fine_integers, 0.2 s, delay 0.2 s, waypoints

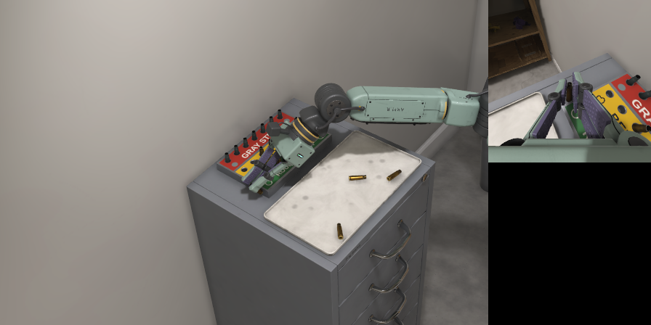R 799 130 832, 36 70 -62, 88 -47 0, 10. Base. Camera -59 950 1998, 54 -50 -68, -74 -66 -10
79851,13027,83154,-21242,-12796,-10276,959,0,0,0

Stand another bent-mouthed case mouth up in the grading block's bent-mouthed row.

79456,12317,83625,-21944,-13206,-9400,822,-10,4,0
